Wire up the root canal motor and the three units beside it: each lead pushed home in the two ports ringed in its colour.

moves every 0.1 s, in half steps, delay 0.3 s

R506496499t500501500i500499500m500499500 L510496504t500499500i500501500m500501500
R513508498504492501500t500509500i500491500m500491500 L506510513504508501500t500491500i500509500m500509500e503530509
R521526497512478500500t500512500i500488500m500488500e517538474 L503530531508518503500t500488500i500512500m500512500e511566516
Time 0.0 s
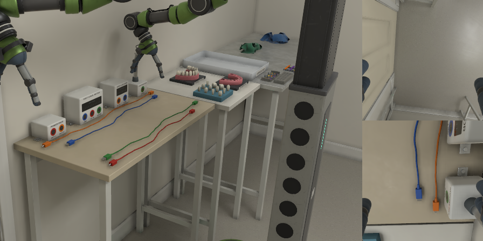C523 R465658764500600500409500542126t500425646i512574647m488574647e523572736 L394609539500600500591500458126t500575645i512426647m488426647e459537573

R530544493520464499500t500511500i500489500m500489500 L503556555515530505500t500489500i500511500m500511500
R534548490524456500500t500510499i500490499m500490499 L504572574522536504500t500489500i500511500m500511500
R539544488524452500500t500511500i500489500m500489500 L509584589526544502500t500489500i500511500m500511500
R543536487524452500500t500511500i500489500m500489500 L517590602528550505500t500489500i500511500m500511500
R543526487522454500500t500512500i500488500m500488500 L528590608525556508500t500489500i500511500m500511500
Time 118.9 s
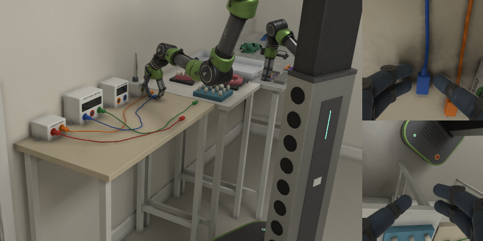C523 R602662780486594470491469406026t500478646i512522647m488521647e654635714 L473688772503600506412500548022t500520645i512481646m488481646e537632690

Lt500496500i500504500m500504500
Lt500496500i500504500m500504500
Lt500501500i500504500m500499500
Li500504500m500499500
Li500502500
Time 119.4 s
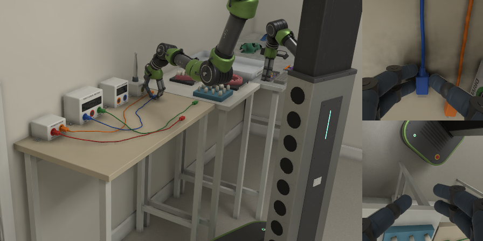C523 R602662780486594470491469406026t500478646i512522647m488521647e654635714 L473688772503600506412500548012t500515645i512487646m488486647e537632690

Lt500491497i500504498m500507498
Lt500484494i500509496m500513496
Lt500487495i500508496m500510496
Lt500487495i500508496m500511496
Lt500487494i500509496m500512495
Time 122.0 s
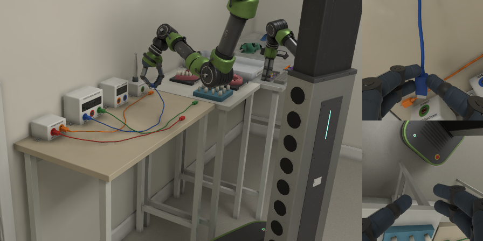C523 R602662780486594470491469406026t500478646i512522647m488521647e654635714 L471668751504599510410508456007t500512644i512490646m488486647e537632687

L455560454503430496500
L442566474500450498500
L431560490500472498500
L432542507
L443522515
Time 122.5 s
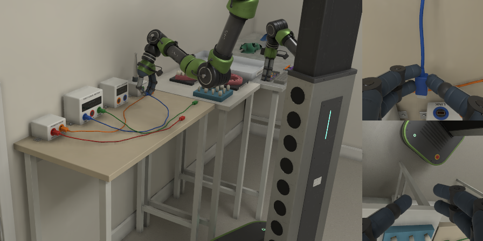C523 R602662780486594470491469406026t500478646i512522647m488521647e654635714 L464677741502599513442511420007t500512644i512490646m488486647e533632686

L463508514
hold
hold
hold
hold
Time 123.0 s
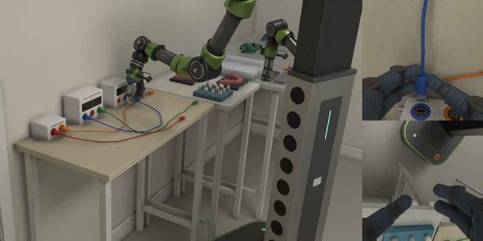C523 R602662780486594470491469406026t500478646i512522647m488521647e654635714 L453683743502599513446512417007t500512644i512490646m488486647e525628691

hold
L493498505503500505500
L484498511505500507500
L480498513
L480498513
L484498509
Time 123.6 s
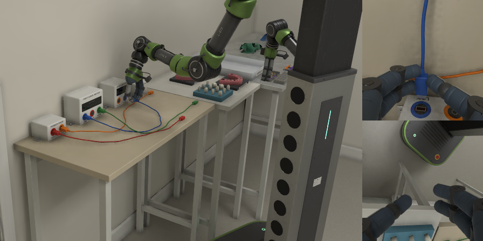C523 R602662780486594470491469406026t500478646i512522647m488521647e654635714 L452683743500599514445512417007t500512644i512490646m488486647e525628691

L486498508
L487498506
L487498506
hold
hold
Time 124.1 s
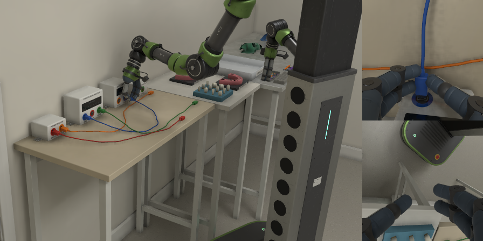C523 R602662780486594470491469406026t500478646i512522647m488521647e654635714 L448683745499599515445512417007t500512644i512490646m488486647e523626693

L493498505
hold
hold
hold
L489496506
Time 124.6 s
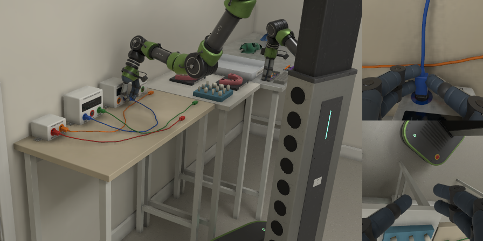C523 R602662780486594470491469405026t500478646i512522647m488521647e654635714 L448683746499599515445512417007t500512644i512490646m488486647e522625694

L482496509
L475494514
L471494515
hold
hold
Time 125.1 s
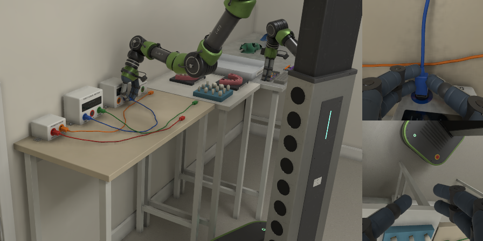C523 R602662780486594470491469405026t500478646i512522647m488521647e654635715 L447683746499599515445512417007t500512644i512490646m488486647e521625695

L489498506
L498500502
L502500498
L505500497
hold
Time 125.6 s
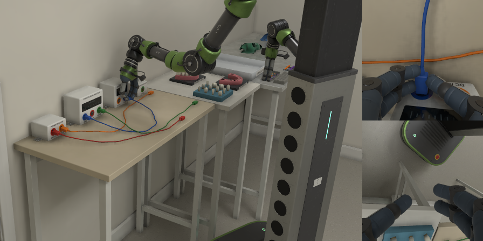C523 R602662780486594470491469405026t500478646i512522647m488521647e654635715 L446683747499599514445512417007t500512644i512489646m488486647e520624696

L504500499
hold
hold
hold
Lt500486493i500511495m500513494
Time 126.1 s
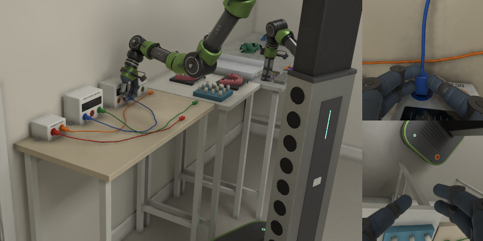C523 R602662780486594470491469406026t500478646i512522647m488521647e654635714 L446683746498599515445512417007t500512644i512490646m488486647e521625695

L502500500t500502499i500496499m500499498
Lt500520502i500479501m500482500
L500498500t500526502i500473501m500477500
Lt500524501i500477501m500479500
L502492498t500511500i500488500m500489500
L511470494
L526444492
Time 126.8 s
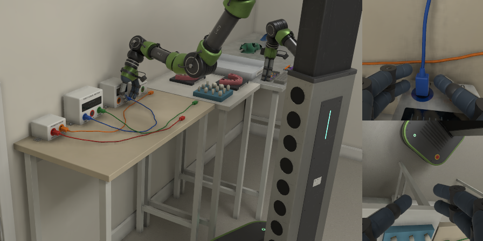C523 R602662780486594470491469406026t500478646i512522647m488521647e654635714 L447683747498599515445512417046t500532646i512470647m488469647e521625695

L554424493496498501500
L581418504491496503500
L598432531485498504500
L601454564481500507500
L589478596476506508500
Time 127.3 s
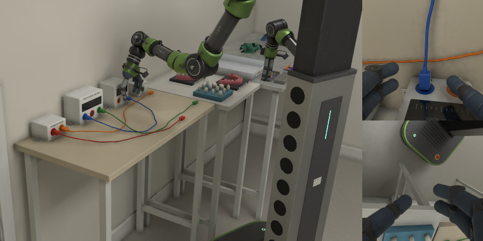C523 R602662780486594470491469406026t500478646i512522647m488521647e654635714 L451675746498599514445511417059t500539645i512462647m488462647e525627693

L569496615474510508500
L533510617479500506500
L500516606483486505500
L474518583489478502500
L463516561494480501500
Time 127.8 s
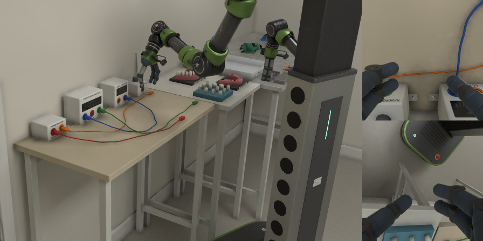C523 R602662780486594470491469405026t500478646i512522647m488521647e654635714 L468668761493600500443496418059t500539645i512462647m488462647e529623706

L470510535
hold
hold
hold
L500498498
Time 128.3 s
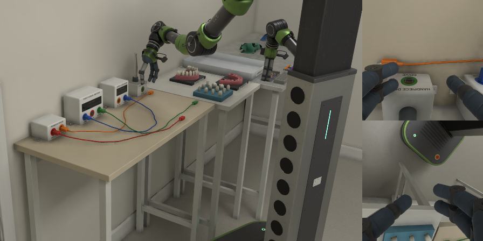C523 R602662780486594470491469406026t500478646i512522647m488521647e655635714 L463671775492599492453489413059t500539645i512462647m488462647e521609721

hold
L497512495
L491536490
L488558488
L488572488
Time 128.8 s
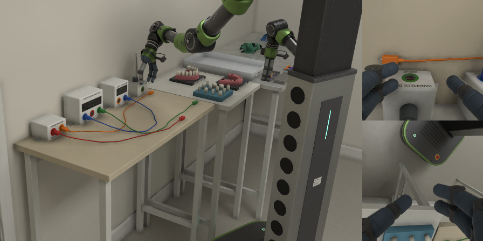C523 R602662780486594470491469406026t500478646i512522647m488521647e655635714 L463671776492599492453489412059t500539645i512462647m488462647e520608722

L491570492
L497558495502498500500
L501538496
L503520494
L510508491
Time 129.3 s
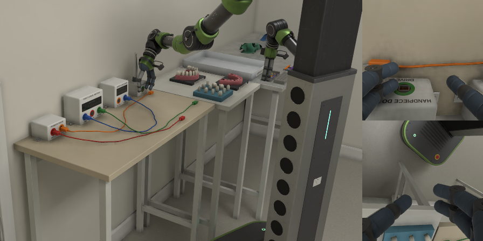C523 R602662780486594470491469406026t500478646i512522647m488521647e655635714 L461683774492599492453489412059t500539645i512462647m488462647e517604724

L523502486
L534498481
L539498476
L541498477
L541498477
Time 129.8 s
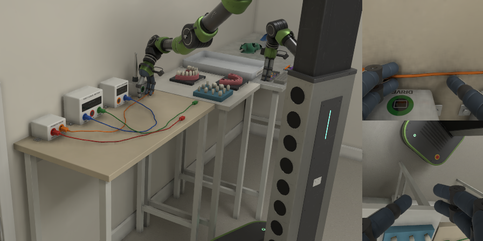C523 R602662780486594470491469406026t500478646i512522647m488521647e655635714 L462687773492599493454490412059t500539645i512462647m488462647e519608722

L534500481
L522500488
hold
L505498497
hold
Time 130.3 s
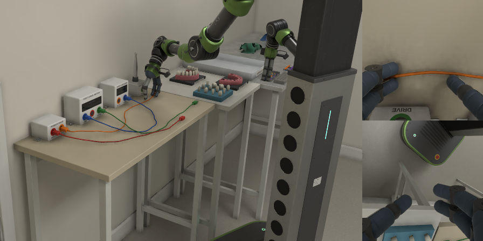C523 R602662780486594470491469406026t500478646i512522647m488521647e654635714 L470687769492599493454490412059t500539645i512462647m488462647e525616715

hold
L504480503500512500500t500496500i500504500m500504500
L507464507502526500500t500488500i500512500m500512500
L508460512502546498500t500488500i500512500m500512500
L510470512504562499500t500488500i500512500m500512500
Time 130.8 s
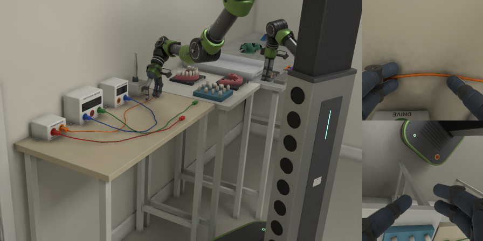C523 R602662780486594470491469406026t500478646i512522647m488521647e654635714 L471687769492599493453490412058t500538645i512463647m488463647e526617715

L510482512504572499500t500496499i500503499m500503499
L508490512504576499500t500490497i500508498m500508498
L509494510502578498500t500498500i500502500m500502500
L507494509502578498500t500491498i500507499m500507499
L509496510503580496500t500502502i500500501m500500501
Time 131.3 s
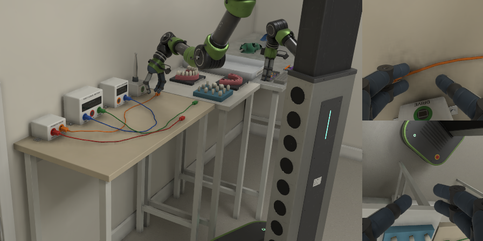C523 R602662780486594470491469406026t500478646i512522647m488521647e654635714 L472681772491600499422493438030t500523645i512476646m488477646e532623707

L507496509505578497500t500496499i500504499m500504499
L507496509505578497500t500504502i500498501m500498501
L507498509503578496500t500503501
L508498512503578496500
L508498514503580496500
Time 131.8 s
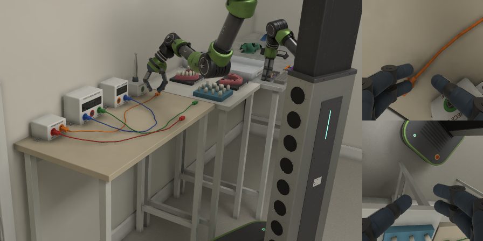C523 R602662780486594470491469406026t500478646i512522647m488521647e654635714 L474681774495600504401496487021t500519644i512481646m488481646e536628699

L508498514501578496500
L508498514501578496500
L511500518501572496500
L512500522501564496500
L511500520500544498500
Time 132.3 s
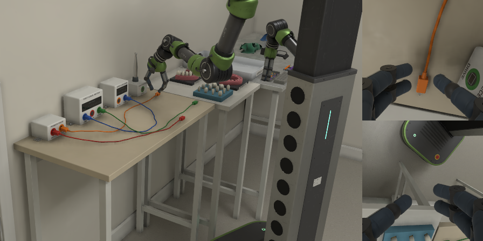C523 R602662780486594470491469406026t500478646i512522647m488521647e654635714 L475681777501600506408499540026t500522646i512479647m488479647e537630694

hold
hold
hold
hold
hold
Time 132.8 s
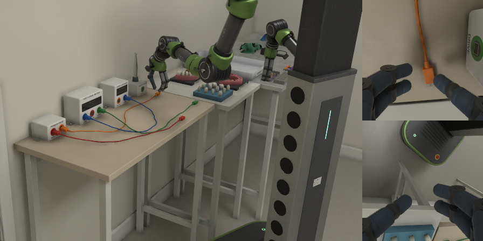C523 R602662780486594470491469406026t500478646i512522647m488521647e654635714 L477681781504600505424500565026t500522646i512479647m488479647e535630694

Lt500508500i500492500m500492500
Lt500510500i500490500m500490500
hold
hold
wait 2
L504502499500490500500
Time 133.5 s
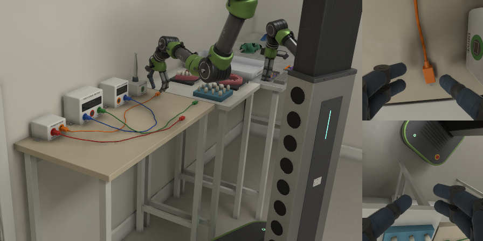C523 R602662780486594470491469406026t500478646i512522647m488521647e654635714 L477681781504600505424500565044t500531646i512470647m488470647e535630694

L508510501500472500500
L512520502500456500500
L512526502502450500500
L508528501502458500500
L504530501502474500500
L502524500
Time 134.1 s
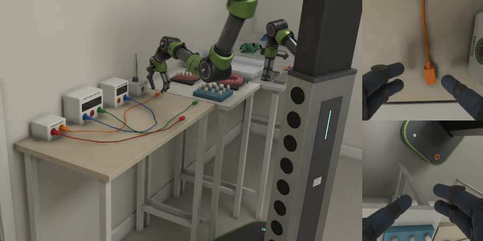C523 R602662780486594470491469406026t500478646i512522647m488521647e654635714 L478683781504600506415501553046t500532646i512469647m488469647e536630695

L502514498500496500500
hold
hold
L500500498
hold
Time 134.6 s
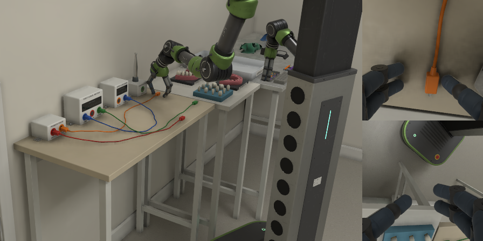C523 R602662780486594470491469406026t500478646i512522647m488521647e654635714 L479688781503600507408500539046t500532646i512469647m488469647e537630696

Lt500496500i500504500m500504500
L498498500t500495500i500505500m500505500
L496498499t500495500i500505500m500505500
L494498501t500495500i500505500m500505500
L494500501t500495500i500505500m500505500
L493498503t500495500i500505500m500505500
L494498501t500495500i500505500m500505500
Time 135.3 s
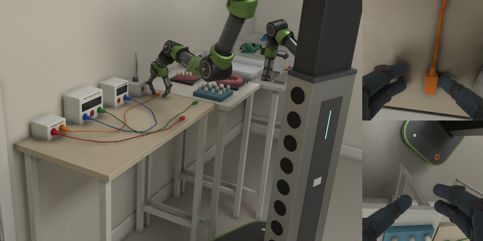C523 R602662780486594470491469406026t500478646i512522647m488521647e654635714 L478688781503600507408500539036t500527646i512474647m488474647e536629696

L494498501t500495500i500505500m500505500
L494500501t500495500i500505500m500505500
Lt500495500i500505500m500505500
Lt500495500i500505500m500505500
Lt500495500i500505500m500505500
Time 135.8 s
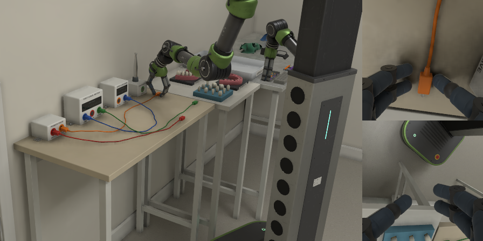C523 R602662780486594470491469406026t500478646i512522647m488521647e654635714 L477688782503600507408500539022t500520646i512481647m488481647e535629697

Lt500499500i500505500m500501500
Li500505500
Li500505500
Lt500494498i500502499m500505498
Lt500486494i500507497m500511496
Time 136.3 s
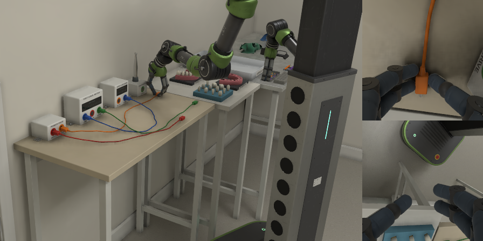C523 R602662780486594470491469406026t500478646i512522647m488521647e654635714 L476688782503600507408500539012t500515646i512487647m488485647e535629697

Lt500479490i500512494m500516494
Lt500479490i500515493m500518493
L500498498
hold
hold
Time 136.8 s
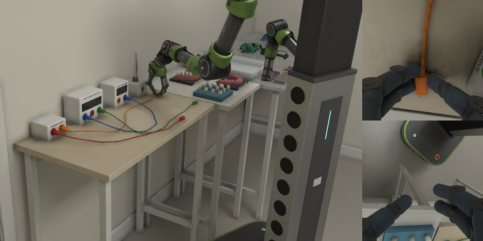C523 R602662780486594470491469406026t500478646i512522647m488521647e654635714 L476688782503600507408500539008t500512644i512489646m488485647e535629697

L501474492500498500500
L501448482500494500500
L501418462500476500500
L500402441500456500500
L497402424500438500500
